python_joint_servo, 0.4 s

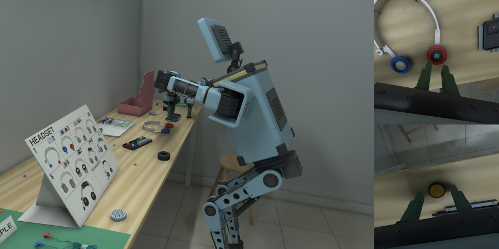R joints 103 60 -78 102 81 -88 23, 511 -342 24, 1 1 -100, -32 95 1, 56. L joints 130 3 -102 81 -79 80 65, 507 -46 88, 0 0 -100, -20 -98 0, 22. Torso joints 345. Base. Camera -296 1514 586, 38 -87 -30, -90 -43 10
right.servo_j([1.805, 1.045, -1.353, 1.785, 1.409, -1.538, 0.401])
right.gripper.move(0.056)
left.servo_j([2.274, 0.057, -1.778, 1.415, -1.383, 1.402, 1.130])
left.gripper.move(0.022)
torso.move(0.345)
base.move(0.000, 0.000, 0.000)

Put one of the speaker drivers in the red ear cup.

right.servo_j([1.785, 1.042, -1.359, 1.779, 1.393, -1.516, 0.400])
